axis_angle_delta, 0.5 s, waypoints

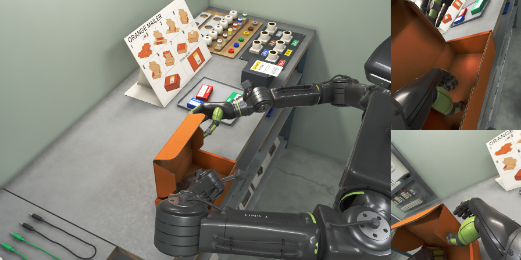R 535 -103 981, 20 91 -37, 98 -21 2, 50, tips 16 15 124, 21 79 125, 4 82 125, -12 82 122, -27 83 109. L 458 38 837, 0 0 -100, -78 63 0, 42, tips 14 -19 124, 21 -80 125, 4 -73 125, -12 -75 122, -27 -77 109. Base. Camera 119 696 1797, 34 -66 -67, -89 -46 0

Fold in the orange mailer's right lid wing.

right position: 0.6 2.5 -0.1; rotation: -0.01 0.01 1.00 11.5; gripper: 3.6; thumb: 0.0 1.0 -0.1; index: 0.0 -0.7 0.0; middle: 0.0 -0.5 0.0; ring: 0.0 -1.0 0.0; little: 0.0 -1.0 0.0
left position: -0.2 0.2 -1.0; rotation: 0.71 0.70 -0.03 0.4; gripper: 2.7; thumb: 0.1 -0.9 -0.1; index: 0.0 0.5 0.0; middle: 0.0 0.0 0.0; ring: 0.0 0.0 0.0; little: 0.0 0.0 0.0
base: 0.0 0.0 0.0
